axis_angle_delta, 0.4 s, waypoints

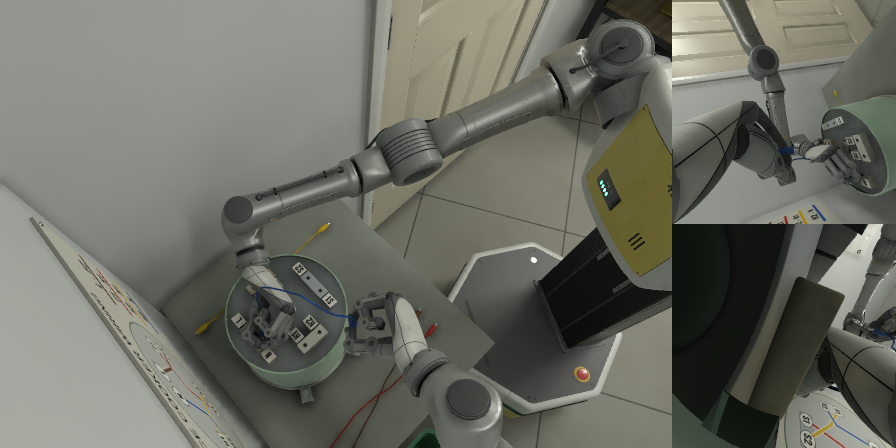R 802 67 916, 52 81 -28, -84 55 2, 0, tips 19 45 121, 20 54 122, 7 48 68, -11 46 61. L 638 100 1086, 78 -36 -52, 42 91 0, 0, tips 18 -38 122, 19 -61 123, 7 -49 68, -11 -47 60. Base. Camera 682 291 1820, -7 -44 -90, -98 21 -2

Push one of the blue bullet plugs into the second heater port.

right position: -0.4 -0.5 2.3; rotation: -0.77 0.64 -0.06 4.0; gripper: 2.3; thumb: -0.3 -2.1 0.1; index: -0.3 2.4 0.2; middle: 0.0 -0.1 1.0; ring: 0.0 -0.3 1.0
left position: 0.2 0.0 -0.1; rotation: -0.14 0.99 -0.03 0.1; gripper: 0.0; thumb: -0.3 -0.7 -0.3; index: 0.1 0.6 -0.3; middle: 0.0 0.0 0.1; ring: 0.0 0.0 0.0
base: 0.0 0.0 0.0
